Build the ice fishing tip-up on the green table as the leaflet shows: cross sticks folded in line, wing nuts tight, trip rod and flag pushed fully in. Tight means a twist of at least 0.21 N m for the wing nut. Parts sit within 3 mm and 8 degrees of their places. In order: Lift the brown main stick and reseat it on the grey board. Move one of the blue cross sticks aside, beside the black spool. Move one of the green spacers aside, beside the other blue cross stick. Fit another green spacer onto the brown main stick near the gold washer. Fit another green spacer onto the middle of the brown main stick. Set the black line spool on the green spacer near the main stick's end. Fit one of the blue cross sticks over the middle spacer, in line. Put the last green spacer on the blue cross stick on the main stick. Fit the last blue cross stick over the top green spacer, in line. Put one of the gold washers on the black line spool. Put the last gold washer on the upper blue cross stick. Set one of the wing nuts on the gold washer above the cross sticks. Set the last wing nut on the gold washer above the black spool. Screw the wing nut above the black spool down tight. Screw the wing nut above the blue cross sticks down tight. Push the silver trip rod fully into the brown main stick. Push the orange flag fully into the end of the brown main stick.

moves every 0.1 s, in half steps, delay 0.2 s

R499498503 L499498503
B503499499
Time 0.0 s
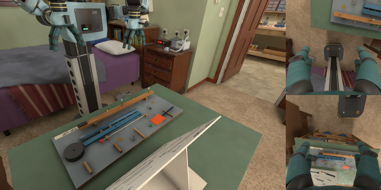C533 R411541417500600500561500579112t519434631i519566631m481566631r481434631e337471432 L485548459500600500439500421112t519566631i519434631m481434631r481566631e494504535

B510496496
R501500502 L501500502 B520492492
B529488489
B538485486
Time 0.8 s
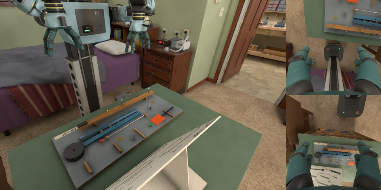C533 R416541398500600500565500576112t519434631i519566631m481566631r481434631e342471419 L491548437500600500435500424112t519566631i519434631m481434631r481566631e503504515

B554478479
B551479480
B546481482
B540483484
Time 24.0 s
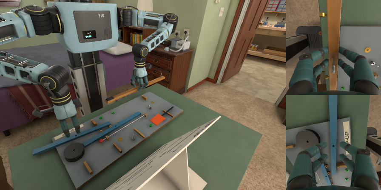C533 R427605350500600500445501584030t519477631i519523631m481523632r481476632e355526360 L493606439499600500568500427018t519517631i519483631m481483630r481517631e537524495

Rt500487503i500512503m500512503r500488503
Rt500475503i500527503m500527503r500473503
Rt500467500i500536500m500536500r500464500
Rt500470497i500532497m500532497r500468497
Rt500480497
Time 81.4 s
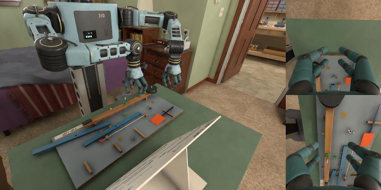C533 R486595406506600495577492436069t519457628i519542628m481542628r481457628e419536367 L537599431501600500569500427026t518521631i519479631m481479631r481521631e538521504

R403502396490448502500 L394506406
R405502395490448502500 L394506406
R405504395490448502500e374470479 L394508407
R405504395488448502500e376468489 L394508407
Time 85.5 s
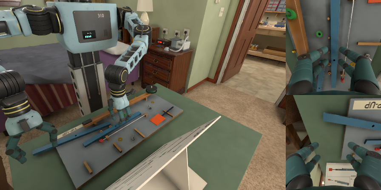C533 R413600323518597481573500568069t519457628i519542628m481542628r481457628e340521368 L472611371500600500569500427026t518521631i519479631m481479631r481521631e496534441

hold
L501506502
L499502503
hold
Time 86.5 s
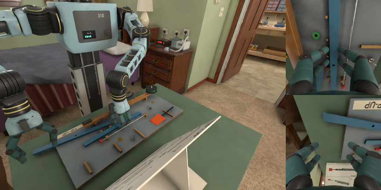C533 R413600323518597481573500568069t519457628i519542628m481542628r481457628e340521368 L473615371500600500569500428019t518518631i519482631m481482631r481519631e494537441

Lt500501500i500499500m500499500r500494500
Li500499500m500499500r500493499
Lt500496499i500504499m500504499r500494498
L498502505t500492498i500510497m500510497r500489496
Lt500490497i500515495m500515495r500485494
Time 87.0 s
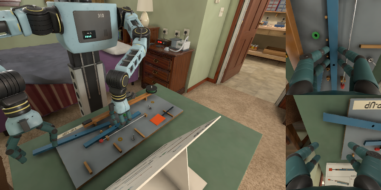C533 R413600323518597481573500568069t519457628i519542628m481542628r481457628e340521368 L473615371500600499569499428019t518518631i519482631m481483631r481518632e494536441

L498500505m500514494r500485494
L500492504
L500484504m500513495
L500474504
L500470504
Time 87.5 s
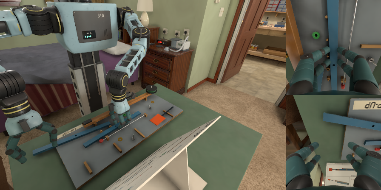C533 R413600323518597481573500568069t519457628i519542628m481542628r481457628e340521368 L473615371500600500569500427015t518516631i519485631m481485631r481517631e494536441

L500468504
L502466506
L505450519
L512434538
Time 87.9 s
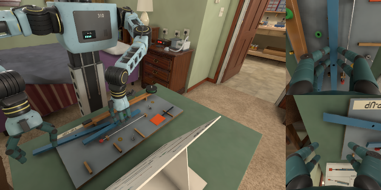C533 R413600323518597481573500568069t519457628i519542628m481542628r481457628e340521368 L473611371500600500569500427015t518516631i519485631m481485631r481517631e496534441

L522428569500498500500
L530432596
L536446617
L538460623503498501500
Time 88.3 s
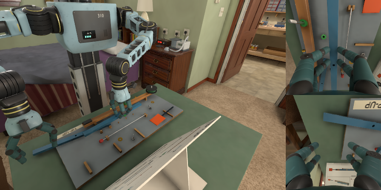C533 R413600323518597481573500568069t519457628i519542628m481542628r481457628e340521368 L474602376501600499569499428015t518516631i519485631m481485631r481517631e505529445

L533472609
L525478589504498500500
L515486556
hold
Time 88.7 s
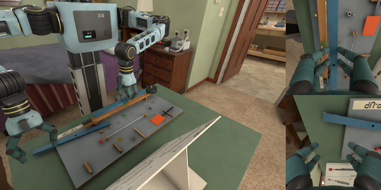C533 R414600323518597481573500568069t519457628i519542628m481542628r481457628e340521368 L480594394501600498570499428015t518516631i519485631m481485631r481517631e521523458

L502498512
hold
hold
hold
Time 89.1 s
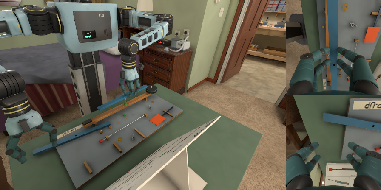C533 R413600323518597481573500568069t519457628i519542628m481542628r481457628e340521368 L482592401501600500570500429015t518516631i519485631m481485631r481517631e525522462

Lt500491497i500513495r500487496
hold
L504500505
hold
hold
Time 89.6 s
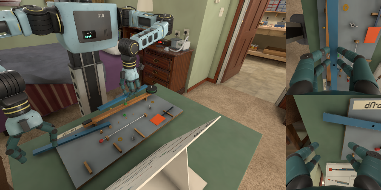C533 R413600323518597481573500568069t519457628i519542628m481542628r481457628e340521368 L482592401500600501570500429015t518516631i519485631m481485631r481517631e525522462

hold
hold
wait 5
L494502517
L490508530499502503500e509494512
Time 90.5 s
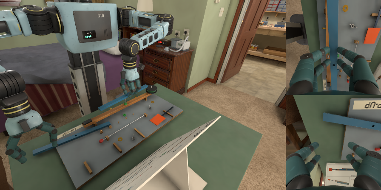C533 R413600323518597481573500568069t519457628i519542628m481542628r481457628e340521368 L482593401501600501570500429015t518516631i519485631m481485631r481517632e525522463

L489516532499504503500e509500514
L492520524
L495518515
hold
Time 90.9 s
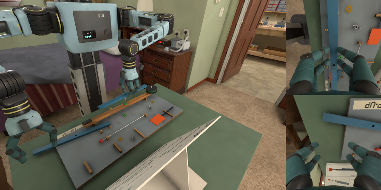C533 R413600323518597481573500568069t519457628i519542628m481542628r481457628e340521368 L481594405500600500569500428015t518516631i519485631m481485631r481517632e526521464

hold
hold
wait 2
L501500502500502500500
L501504502
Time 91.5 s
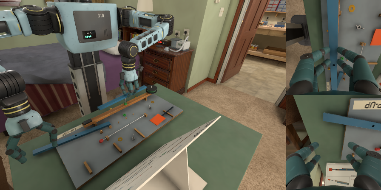C533 R413600323518597481573500568069t519457628i519542628m481542628r481457628e340521368 L480596406499600500569500428015t518516631i519485631m481485631r481517632e526522465

L501510502
L501524502
L500536504
L500544504
L501544504
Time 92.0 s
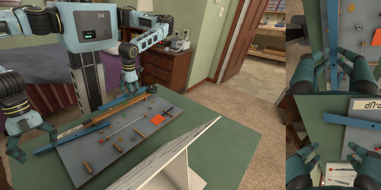C533 R413600323518597481573500568069t519457628i519542628m481542628r481457628e340521368 L481598406500600500568501427015t518516631i519485631m481485631r481517632e526523464

L501532502
hold
hold
L499500503
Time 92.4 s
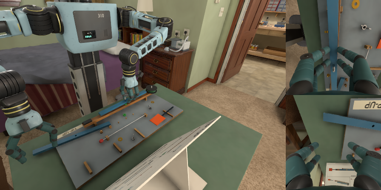C533 R413600323518597481573500568069t519457628i519542628m481542628r481457628e340521368 L481605406499600501568501427015t518516631i519485631m481485631r481517632e525527464

hold
hold
hold
R515492518t500503496i500495493m500495493r500505493 Lt500493497i500510496m500510496r500490496
R534490534501500502500t500515484i500485484m500485484r500515484 L501498502t500498499i500504499m500503499r500497499
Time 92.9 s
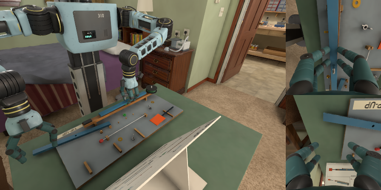C533 R413600323518597481573500568069t519457628i519542628m481542628r481457628e340521368 L480606406499600500568501427015t518516631i519485631m481485631r481517632e525527464

R561490558 L501496502t500501500i500499500m500499500r500501500
R580496577503500503500t500511488i500489488m500490488r500511488e547506467 L501494502t500503500i500497500m500497500r500503500
R593502589506500504500t500508493i500492492m500492492r500508492 L501480502t500505500i500495500m500495500r500505500
R599506593t500508496i500493495m500493495r500508495 L500466504t500505500i500495500m500494500
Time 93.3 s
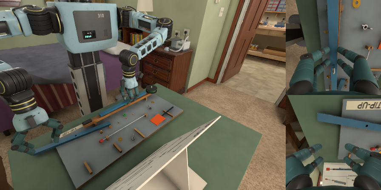C533 R418599327517597481573500568044t519470616i519531617m481531617r481469617e342522367 L480606406500600500568501427017t518517631i519484631m481484631r481518632e525527464

R598510595506500504500t500500499i500499499m500499499r500501499 L500450504t500503500i500497500m500496500
R598512595t500507496i500490494m500490494r500510494 L504440505500504500500r500501499
R598514595503498503500t500503498i500496498m500496498r500504498 L524440512500522500500
R600514595506498504500t500508496i500490494m500489494r500510494e611524471 L552448523500546500500r500499500
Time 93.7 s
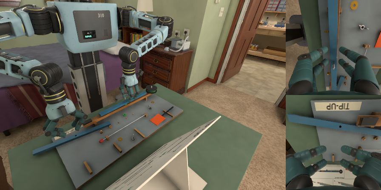C533 R434600341515598484573500568029t519478609i519523610m481523610r481477609e353524361 L481601406500600500568500427027t518522631i519479631m481479631r481522632e526525464

R600516595t500501500i500498500m500498500r500502500e617520477 L578462537500572500500
R600516595506500504500t500498502i500502503m500502503r500498503 L601474545500590500500
R598518595 L612482552500602500500
R596520596505500502500 L616488552500606500500
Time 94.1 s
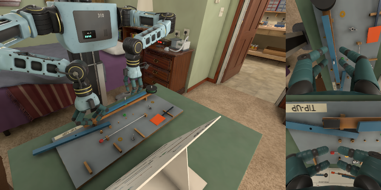C533 R450603357512598486573500568015t519484607i519515605m481515605r481485605e370528355 L487592409500600500552500414027t518522631i519479631m481478631r481522631e530520470

R596524594505500502500i500502501m500502501 L615492555499608498500
R592526591505500502500 L614496553499608498500
R578528577503500503500 L614500553499608498500
R561526560 L611504550499604498500e508494572
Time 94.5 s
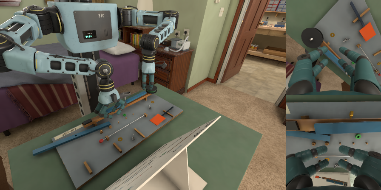C533 R467606372510599489573500568022t519481609i519519609m481519609r481481609e391532356 L506590417499600500495500400027t518522631i519479631m481478631r481521631e536518486

R537518535 L594512544501588497500
L570516531501568497500
L539512519501542497500
R498500501
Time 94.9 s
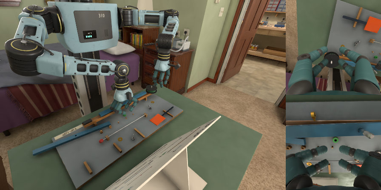C533 R478611383508599490573501568023t519480609i519520609m481520609r481481609e405537360 L525591425499600499440499420027t518522631i519479631m481478631r481521631e538517499

hold
hold
L498500501
hold
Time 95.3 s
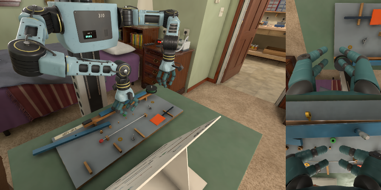C533 R479611384508599490573500568023t519480609i519520609m481520609r481481609e406537361 L530592428500600500427500432027t518522631i519479631m481478631r481521631e538518501

hold
hold
R495500498 L495498498
hold
R495500498
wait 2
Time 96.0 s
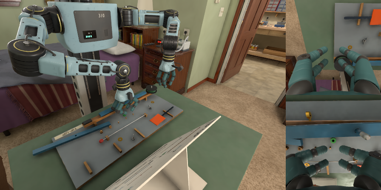C533 R479611383509599490573500568023t519480609i519520609m481520609r481481609e405537360 L530592427500600500427500432027t518522631i519479631m481478631r481521631e538518501

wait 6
R500512500512500508500
R500526500520500518500
R501534502520500518500
R499534503512498510500
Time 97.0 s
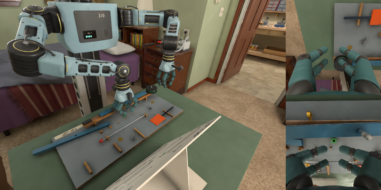C533 R478612383508599491573500568023t519480609i519520609m481520609r481481609e405537361 L530592427500600500427500432027t518522631i519479631m481478631r481521631e538518501

R499530503e509508507
R498526501
R496518501
R498510501
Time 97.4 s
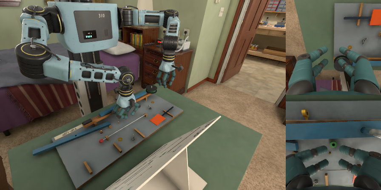C533 R479618383500600500573500568023t519480609i519520609m481520609r481481609e408540363 L530592427500600500427500432027t518522631i519479631m481478631r481521631e538518501

hold
hold
hold
Rt500505500i500495500m500495500r500505500
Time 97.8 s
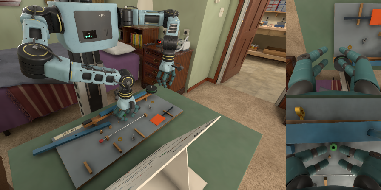C533 R479620383500600501573500569023t519480609i519520609m481520609r481481609e409541363 L530592427500600500427500432027t518522631i519479631m481478631r481521631e538518501

hold
Rt500505500i500495500m500495500r500505500
Rt500505500i500495500m500495500r500505500
Rt500505500i500495500m500495500r500505500
Rt500505500i500495500m500495500r500505500
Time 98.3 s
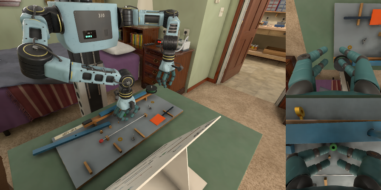C533 R479620383500600500573500569014t519485609i519515609m481515609r481485609e409541363 L530592427500600500427500432027t518522631i519479631m481478631r481521631e538518501

Rt500499500i500500499m500495500r500505500
Ri500501499m500495500r500505500
Rm500495500r500505500
Rt500502500i500498500m500499499r500501499
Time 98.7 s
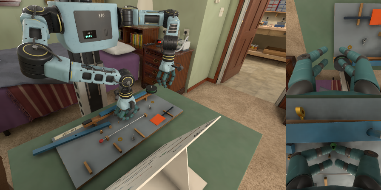C533 R479620383500600500573500569006t519489609i519512609m481510609r481491609e409541363 L530592427500600500427500432027t518522631i519479631m481478631r481521631e538518501

Rt500504498i500495498m500498497r500502497
hold
Rm500497497r500503497
R498498501t500503499i500496498
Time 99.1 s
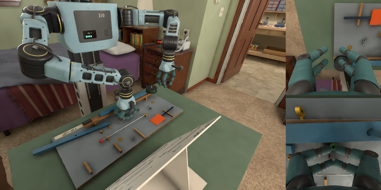C533 R479620383500600500573500569006t519489609i519511608m481507608r481494608e409541363 L530592427500600500427500432027t518522631i519479631m481478631r481521631e538518501

R498496501r500502499
R498490501t500502499m500498499
R498482501i500497499m500499500r500501500
R498474501
R498468501
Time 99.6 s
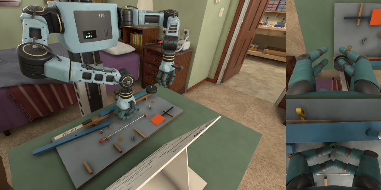C533 R479619384500600500573500569006t519489609i519511609m481507608r481494608e409540363 L530592427500600500427500432027t518522631i519479631m481478631r481521631e538518501

R499454503i500497498m500499499r500501499
R499436509
R500414528
R501404547
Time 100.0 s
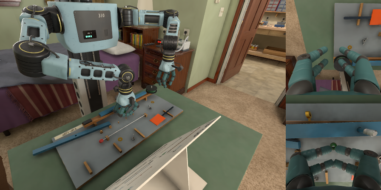C533 R479613384500600500573500569006t519489609i519511609m481507608r481494608e408538362 L530592427500600500427500432027t518522631i519479631m481478631r481521631e538518501

R501420559
R502448561m500498499r500502499
R501476547t500501500i500498499
Rt500504502i500497502m500497501r500502501
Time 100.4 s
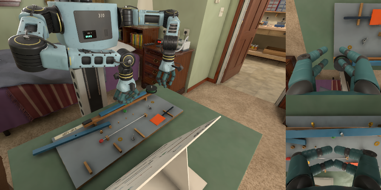C533 R479599391500600500573500568002t519491608i519509608m481507608r481494608e409533361 L530592427500600500427500432027t518522631i519479631m481478631r481521631e538518501

R499496509500498500500i500497502
Rt500504501i500497502
Rt500501499i500498499m500497498r500504498
Rt500502498i500497498m500496497r500505497
